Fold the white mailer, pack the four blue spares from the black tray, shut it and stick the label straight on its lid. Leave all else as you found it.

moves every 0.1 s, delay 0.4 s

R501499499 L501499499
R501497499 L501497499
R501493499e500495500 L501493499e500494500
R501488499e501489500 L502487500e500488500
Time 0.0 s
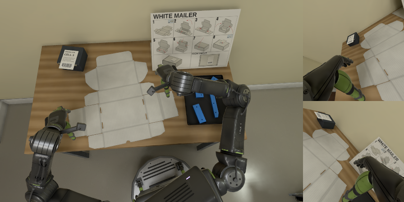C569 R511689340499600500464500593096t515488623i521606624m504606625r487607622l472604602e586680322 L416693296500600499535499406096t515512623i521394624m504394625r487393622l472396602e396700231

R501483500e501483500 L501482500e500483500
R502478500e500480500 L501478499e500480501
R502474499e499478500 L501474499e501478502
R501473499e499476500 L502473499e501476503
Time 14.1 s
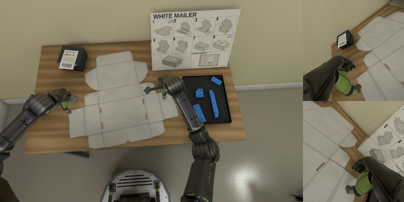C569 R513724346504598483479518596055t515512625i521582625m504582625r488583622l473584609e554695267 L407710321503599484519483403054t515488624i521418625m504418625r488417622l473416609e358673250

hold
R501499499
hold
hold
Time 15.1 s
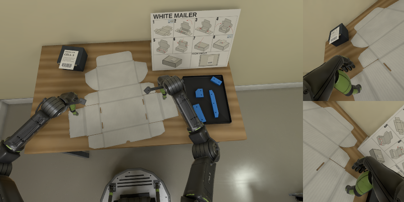C569 R513724346504598483479518596055t515512625i521582625m504582625r488583622l473584609e554695267 L408724323504599483520483404054t515488624i521418625m504418625r488417622l473416609e360679250

R502514498 L501514497
R502515496 L502515496
R503512494 L502512493
R503507487500501500500 L503507487500501500500
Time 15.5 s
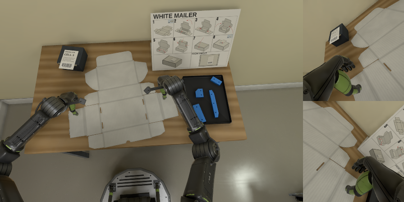C569 R513725346504598483479517596055t515512625i521582625m504582625r488583622l473584609e554695267 L408724323504599483520483404054t515488624i521418625m504418625r488417622l473416609e360679250

R504506478 L504502480500502500500
R505506470499502499500i500497500 L505499474500505500500
R506506465498504499500i500495500 L505499469500507501500
R506505462497504499500i500494500 L505499467500508500500
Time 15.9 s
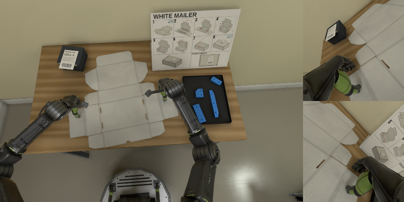C569 R514730345503599484479516596055t515512625i521583625m504582625r488583622l473584609e554698265 L408730321504598483520483404054t515488624i521418625m504418625r488417622l473416609e360681248

R506505462497504500500 L505500467500507500500e486495484
R506505462497504500500i500495501m500499500 L504500473500505500500
R506504462497504499500i500496500 L502499479
R506504462497504499500m500499500 L501499489
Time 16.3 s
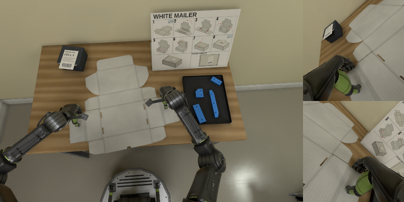C569 R516730333502599485484515598057t515512625i521585625m504583625r488583622l473584609e560702258 L410730309502599483512483402055t515488624i521418625m504418625r488417622l473416609e356682242

R505505464497504499500i500495500 L501500497
R504504469m500499500
R503504476497501500500
R502504485 L500499499
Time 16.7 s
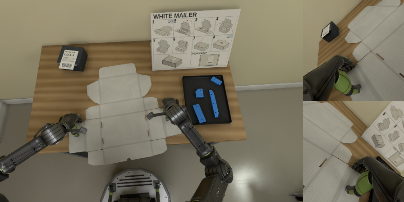C569 R518730318501599485490515598055t515512625i521582625m504582625r488583622l473584609e567705248 L411730299501599483506483402055t515488624i521418625m504418625r488417622l473416609e351680236

hold
R500504496
hold
R500502497 L501497500
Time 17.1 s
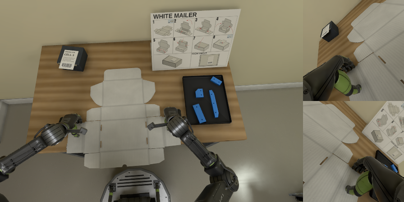C569 R519730307500599485493515599055t515512625i521582625m504582625r488583622l473584609e572707241 L411731299501599483506483402055t515488624i521418625m504418625r488417622l473416609e351680236

R500487500 L502485505500501500500
R501472502499498500500 L503474511499503499500
R501471499504495502500i500501500 L508478512498508497500
R501481491508492505500i500503500 L514489509497513496500
R501490485510489507500 L518496507497516495500
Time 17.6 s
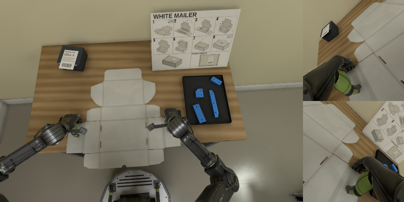C569 R519730307501599484493516599054t515512625i521581625m504582625r488583622l473584609e572707241 L411730299501599483506483402055t515488624i521418625m504418625r488417622l473416609e351680236

R501494482511487507500i500502500 L519497507497517495500
R501496482511487507500 L519498507497517495500
R501496483511488508500 L518499507497517495500
R500496482511487508500 L517499507497517494500
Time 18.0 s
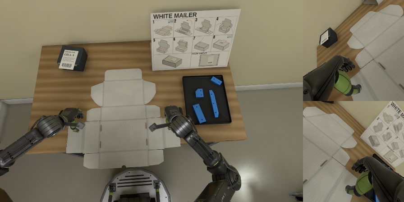C569 R519720306498599489486511598054t515512625i521580626m504581625r488583622l473584609e575704241 L415723303502598480494480402055t515488624i521418625m504418625r488417622l473416609e352678240

R500496482511487508500 L518499507497516494500
R500496482511487508500m500501500 L518498507497516495500
R501496482512487508500 L518499507497517495500
R501497482512487507500 L517499507496517494500
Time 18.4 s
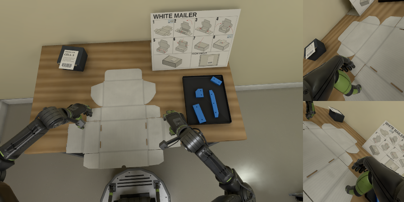C569 R519719299488599505468492594054t515512625i521581626m504581625r488583622l472584609e585701225 L423722307504596474468476408055t515488624i521418625m504418625r488417622l473416609e356679246

R500497482511487507500 L517499507496516495500
R500497483511487508500 L517498507497516495500
R500497483511488508500e508477479 L518499507497516495500
R501498485510489507500e499494479 L517499507497516495500
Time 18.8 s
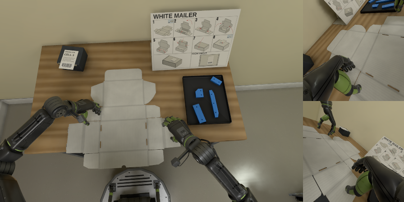C569 R519717292474595518452471583055t515512625i521581626m504582625r488583622l472584609e592694208 L431722310504595468444475421055t515488624i521418625m504418625r488417622l473416609e363680252

R502498486510489507500 L516499506497516495500
R501498485511488507500 L516500505497515495500
R499498481511488507500 L516501505497514495500
R495498477511489508500 L513502505498512496500
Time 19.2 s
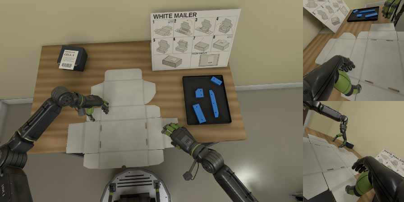C569 R519716285460587527442452566055t515512625i521581626m504582625r488583622l472584609e597684196 L439722313503592461425477439055t515488624i521418625m504418625r488417622l473416609e372681260

R492501473511491510500 L511505504499509497500
R487505467510495511500 L508509502499506498500
R482508461509498512500e456514458 L505511500
R477510456508499512500e452506456 L503513499
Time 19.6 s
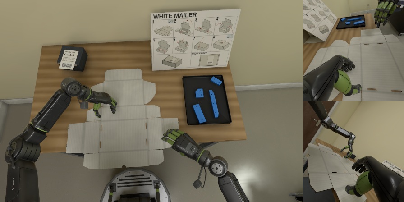C569 R519715279446577533438437547055t515512625i521581626m504582625r488583622l472584609e588694184 L446722316500590456411480459055t515488624i521418625m504418625r488417622l473416609e383681266

R475512455508500512500e448501458 L502513499
R471517463507502512500e449501467 L502508499
R467523473506503510500e459502479 L500505499
R465527487504503507500e475505493
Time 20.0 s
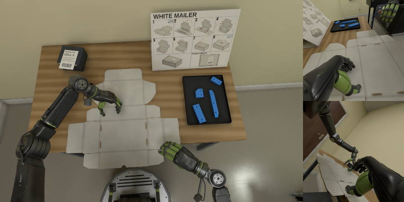C569 R514716265431561539447421531055t515512625i521581626m504582625r488583622l472584609e570704168 L450726317498589455407482469055t515488624i521418625m504418625r488417622l473416609e390682269

R463529498502503505500e489509505 Lr499496501
R465522510501502503500e501513515
R469514518e504517521 Lr499495501
R471507524e499521524
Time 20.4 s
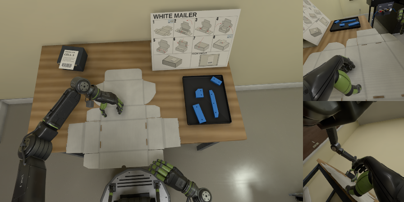C569 R501723250423543548463410522055t515512625i521581626m504582625r488583622l472584609e548705153 L451729317499590456407483468055t515488624i521418625m504418625r488420621l473416609e391683269

R473502527500499500500e494521525 Lr498494502
R481499520
Lr498493502
hold
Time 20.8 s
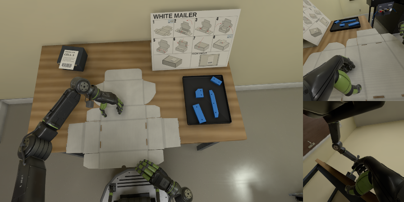C569 R486732253423537551469407521055t515512625i521581626m504582625r488583622l472584609e546710158 L451729317499590456407484468055t515488624i521418625m504418625r488420621l473416609e391683269

Lr497492501
hold
Lr497491501
R500500501
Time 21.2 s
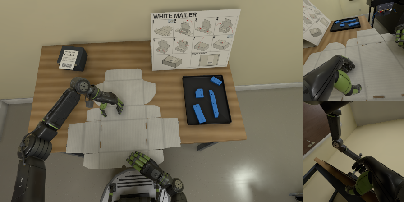C569 R477733261422537551469407521055t515512625i521581626m504582625r488583622l472584609e543717166 L451729317499590456407484468055t515488624i521418625m504418625r488420621l473416609e391683269

R500501502 Lr497490501
hold
hold
R499480501500498499500 L499505500r497489501
R498461503499496498500 L499506500
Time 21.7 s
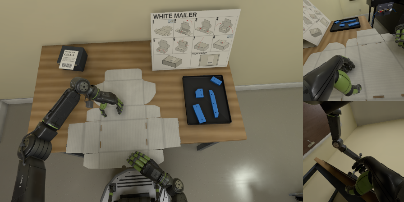C569 R478733261422537551469407521055t515512625i521581626m504582625r488583622l472584609e544716166 L451728317499590456407484468055t515488624i521418625m504418625r488420621l473416609e391683269

R498453505498493497500e538496517
R498454508498490497500e547498533 Lr497489501
R499455513498489497500e549498547 Lr497488501
R498456517498490497500e546496558
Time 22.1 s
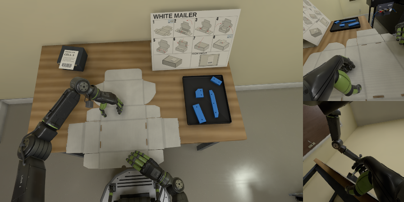C569 R477728261422538549467408520055t515512625i521581626m504582625r488583622l472584609e545716166 L451728317499590456407484468055t515488624i521418625m504418625r488419621l473416609e391683269

R497458520499491496500e541492565
R497460524499493496500t499501499 Lr497487501
R497463528498495496500
R496466531498496496500t498501499 Lr497486501
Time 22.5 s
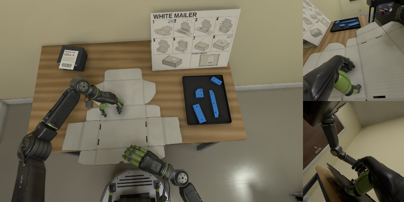C569 R477708264418544536460410518056t516511625i521581626m504582625r488583622l472584609e564715180 L451728317500590457407484468055t515488624i521418625m504418625r488419621l473416609e391683269

R496468534499498497500t498501500
R496471537499500497500 Lr497486501
R495475539498500496500 Lr497485501
R496478540499500496500
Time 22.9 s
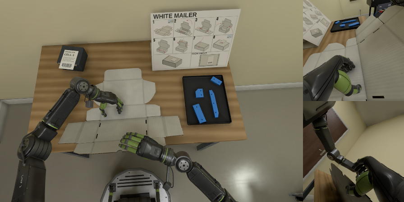C569 R475692274418551527452414515055t516511624i521581626m504582625r488583622l472584609e580709209 L451728318500590457407484468055t515488624i521418625m504418625r488419621l473416609e391683269

R496482542499500496500
R496486540499500496500t497502500 Lr496485501
R498491525
Lr496484501
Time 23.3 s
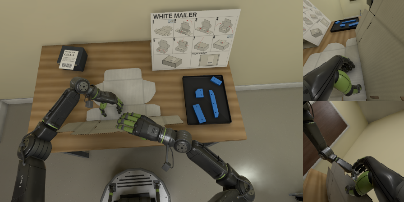C569 R474680290421556524446417517055t516511624i521581626m504582625r488583622l472584609e582700233 L451728318500590457407484468055t515488624i521418625m504418625r488419621l473416609e391683269

R500499500 Lr495485501
hold
hold
hold
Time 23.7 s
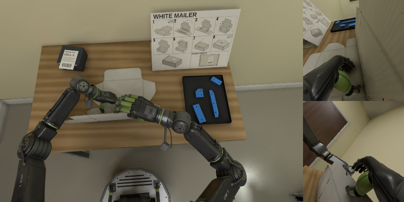C569 R473676304424560523443420518055t515512624i521581626m504582625r488583622l472584609e576698247 L451728318500590457407484468055t515488624i521418625m504418625r488418621l473416609e391683269

R510505480501499502500t499501501e514500479
R520511462501499504500e524504456
R528516458501499504500e521510444 Lr496486500
R531520462501499504500
R534523467501499504500t500500499 L500507497
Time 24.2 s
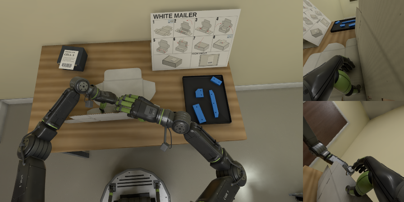C569 R473675304424560524443420518055t514512624i521581626m504582625r488583622l472584609e576698247 L451728318500590457407484468055t515488624i521418625m504418625r488418622l473416609e391683269

R536525473501499504500
R538528477501500503500 Lr497487500
R539529480501501503500 L501505496498501502500
R541530483501502503500 L504492491502503503500r497488500e493494500
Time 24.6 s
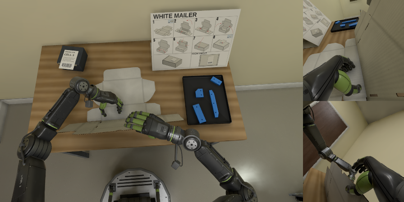C569 R484682287420555524448416516054t514513625i521581626m504582625r488583622l472584609e585702224 L451728318500590457407484468055t515488624i521418625m504418625r487416622l473416609e391683269

R542530485501503503500t500499500 L507477484506505504500r498488500
R542531486501505503500e485500464 L508470478508505504500r501502500
R539531487501505502500 L507473472509505503500r503511500
R526533489499502499500 L506482466509505502500r503512500
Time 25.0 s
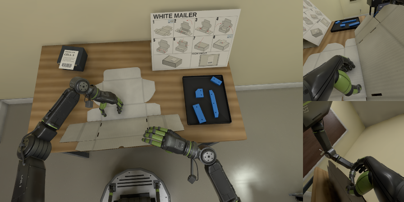C569 R500694277417549526453413515054t514512624i521581626m504582625r488583622l472584609e581707197 L451728318499590457407484468055t515488624i521418625m504418625r486416622l473416609e390683269

R513536491498498495500 L505489462508504503500
R500539493497493490500e508497508 L504497464507503503500
R493537495496490489500e513495515 L504503468507503502500
R494523497497493492500 L502512475506502501500
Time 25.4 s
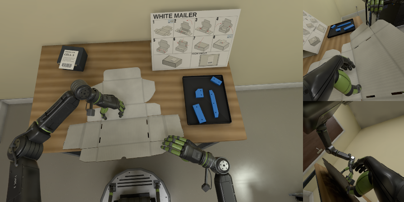C569 R518707272417545533458411516055t514512624i521581626m504582625r488583622l472584609e574708181 L454718309492594468405483473055t515488624i521418625m504418625r486410622l473416609e383679267

L501520481506501501500
L500525485507501502500
L500524488509502502500
L500519493507502502500
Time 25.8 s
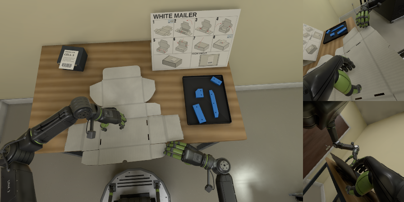C569 R520724269420555524447416516055t514512624i521582626m504582625r488583622l472584609e576708183 L456717294487597481405482476055t515488624i521418625m504418625r487417622l473416609e376681263

L500515496504501501500
L500508499
hold
L498502499
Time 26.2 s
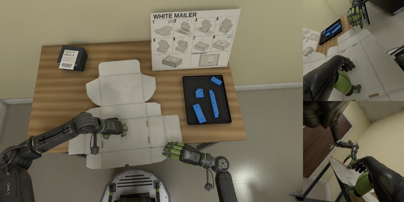C569 R520726268421558522445418515055t514512624i521582626m504582625r488583622l472584609e576707184 L457727288484598492405482476055t515488624i521418625m504418625r487417622l473416609e373685258

hold
Li500498500
Lm500499500
R499499499
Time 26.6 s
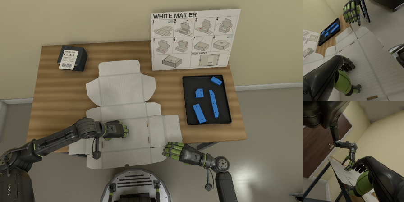C569 R520726268421558522445418515055t514512624i521582626m504582625r488583622l472584609e577707184 L457730287484599496404483476054t515488624i521419625m504419625r487417622l473416609e373687257

R498499499
Li501498500
hold
Li501497501
hold
R495505501500499500500 L498503499
R489516503500498500500 L498505499
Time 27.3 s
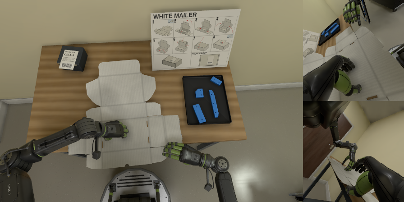C569 R519726268421558522445418515055t514512624i521582626m504582625r488583622l472584609e576707184 L457730287484599496404483476054t515488624i521419625m504418625r487417622l473416609e372687257

R482515503500498500500 L499507499
R476503501 Li500496500
R476488499500500499500
R481476500499500498500 L497506499i500494500
R485470500499500497500t501500500e514490503
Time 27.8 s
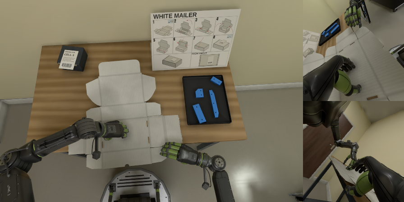C569 R516730269421557521444418514055t514512624i521582626m504582625r488583622l472584609e575709186 L457730288484599496404484476054t515488624i521420626m504418625r487417622l473416609e372687256

R482469499499500496500t501501500 Li500493500
R476474498499500496500t501502500
R471480498499500496500
R468489497499500496500t501503500 Li500492501m500500501
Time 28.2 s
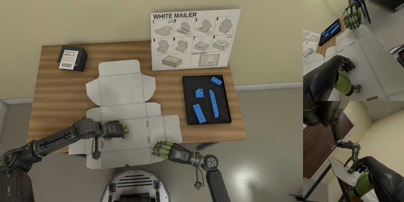C569 R507724269422559520442420515056t514510624i521582626m504582625r488583622l472584609e574710187 L458730288485599497404485476054t515488624i521420625m504418625r487417622l473416609e372687256

R466498497499500496500t501504500 Lm500501501
R468508497499500496500 Li500492501
R472515498500501496500 Li500491500
R477518498500501497500
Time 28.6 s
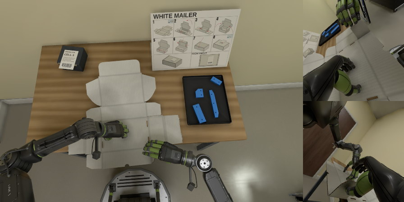C569 R497714268426565518437424516057t515510624i521582626m504582625r488583622l472584609e580707191 L457730288485599497404484476054t515488624i521420625m504418625r487417622l473416609e372687256

R483517499499500497500
R489513499 Li500490500
R495506500500500499500t501500501 L498506499
hold
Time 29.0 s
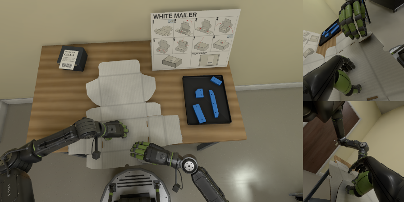C569 R484719267431570518432428517054t515513624i521582626m504582625r488583622l472584609e579709197 L457730288485599497404485476054t515488624i521420625m504418625r487417622l473416609e372687256

Rt501499501 Lm500502500
R500500500t500498500 Li501490500
hold
Rt500497500 Li501489500
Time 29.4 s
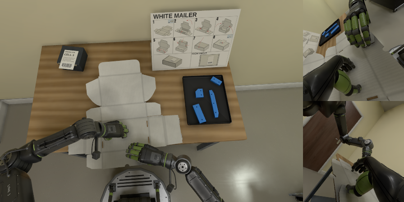C569 R480724266432572517430430517053t516514625i521582626m504582625r488583622l472584609e576712198 L457730288485599497404485476055t515488624i521419625m504417625r487417622l473416609e372687256

Rt500496500 Lm500499500
hold
hold
Rt500495499
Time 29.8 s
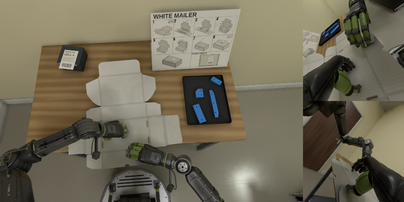C569 R480724266433572517430430517053t516514625i521582626m504582625r488583622l472584609e576712198 L457730288485599497404485476054t515488624i521419625m504419625r487417622l473416609e372687256

Li500490500
hold
Rt499496500
hold
R507492501500500501500
R519478502501500504500
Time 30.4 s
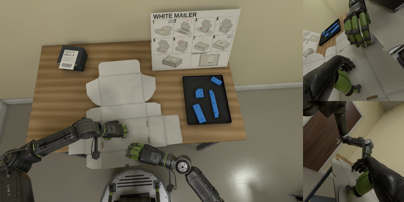C569 R480724266433572517430430517055t515512624i521582626m504582625r488583622l472584609e576712198 L457730287485599496404485476055t515488624i521418625m504418625r487417622l473416609e372687256

R529473503501500506500
R536477503501500506500
R540484508501499504500t500502500
R540492517502499503500
R537497526502499502500t500503500
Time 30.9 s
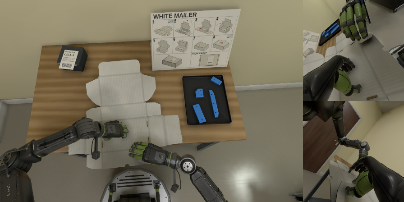C569 R485718267430569518433428517058t515509624i521582626m504582625r488583622l472584609e578710197 L457730287485599496404485476055t515488624i521418625m504418625r487417622l473416609e372687256

R535500534502498500500e506499525
R529502539502498499500e506499535
R522502543502498499500 Li501490500
R515503546
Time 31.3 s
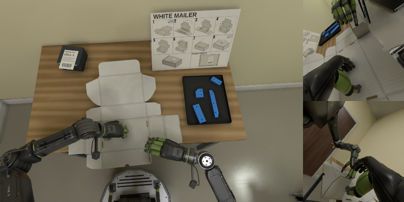C569 R502712272426564519437423515056t515510624i521582626m504582625r488583622l472584609e581706193 L457730287485599497404484476055t515488624i521418625m504418625r487417622l473416609e372687256

R509504548502499499500 Li501489500
R505505549502499499500
R504504549502499499500
R503505549502499500500
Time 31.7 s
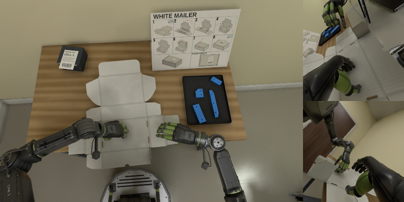C569 R514712289425564519437423510055t515512624i521582626m504582625r488583622l472584609e583707207 L457730287485599496404484476054t515488624i521419625m504418625r487417622l473416609e372687256

R502507547502499500500
R498511543502500499500e481493542
R494516538 Li500489500
R494515526 Lm500499500
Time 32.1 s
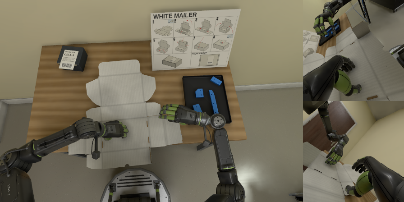C569 R516714311425564519436423506055t515512624i521582626m504582625r488583622l472584609e577709228 L457730288485599496404484476054t515488624i521419625m504418625r487417622l473416609e372687256

R496507511
hold
hold
hold
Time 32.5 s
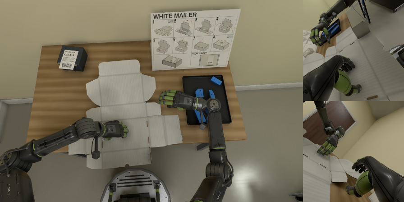C569 R515720329425563519436423504055t515512624i521582626m504582625r488583622l472584609e567706247 L457730288485599496404484476054t515488624i522419625m504418625r487417622l473416609e372687256

Li500488500
hold
R501500500
hold
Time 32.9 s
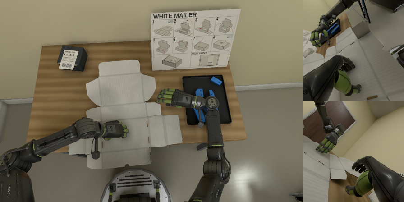C569 R514721330425564519436423505055t515512624i521582626m504582625r488583622l472584609e565706250 L457730288485599496404484476055t515488624i521419625m504418625r487417622l473416609e372687256

Li499488500
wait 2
R491504502 L498506499
R482509504 Li500488500
R477507502 Lm500501500
R478502498
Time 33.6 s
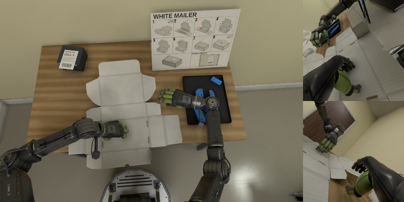C569 R514722330425564519436424505055t515512624i521582626m504582625r488583622l472584609e565706250 L457730287485599496404484476055t515488624i521418625m504418625r487417622l473416609e372687256

R480495492
R484487486
R487479484 Li500489500
R486474484500499499500
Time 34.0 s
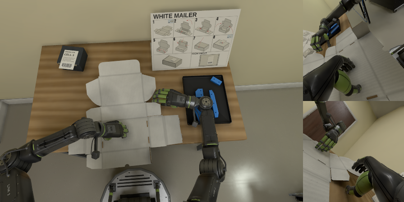C569 R507724332425564519436424505055t515512624i521582626m504582625r488583622l472584609e561708251 L457730288485599496404485476055t515488624i521418626m504418625r487417622l473416609e372687256

R481474485t501501501e509498493
R476479487500500499500
R470487491t502502501
R469493494t502503500
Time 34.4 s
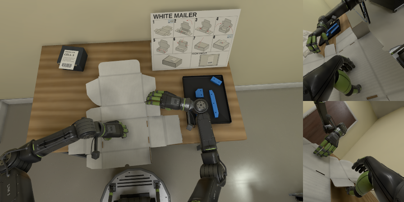C569 R500718326426564519435424505056t514511624i521582626m504582625r488583622l472584609e562710246 L457730287485599496404485476055t515488624i521418626m504418625r487417622l473416609e372687256

R480497496500500500500
R493498498
hold
Rt501502500
